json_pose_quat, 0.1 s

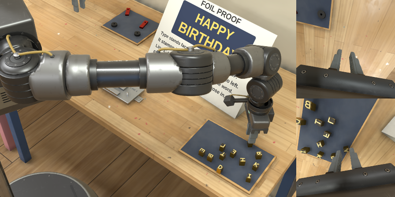R 649 -433 58, 0 0 -100, 44 90 0, 23. L 403 360 119, 0 0 -100, -91 -41 0, 23. Base. Camera -10 -1035 1055, 32 63 -71, 89 -45 1
{"right": {"position": [0.649, -0.433, 0.058], "rotation": [0.001, 0.229, 0.974, -0.001], "gripper": 0.023}, "left": {"position": [0.403, 0.360, 0.119], "rotation": [0.001, 0.838, -0.545, -0.001], "gripper": 0.023}, "base": [0.000, 0.000, 0.000]}

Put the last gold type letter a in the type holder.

{"right": {"position": [0.650, -0.432, 0.050], "rotation": [0.001, 0.218, 0.976, -0.001]}, "left": {"position": [0.403, 0.361, 0.119]}}
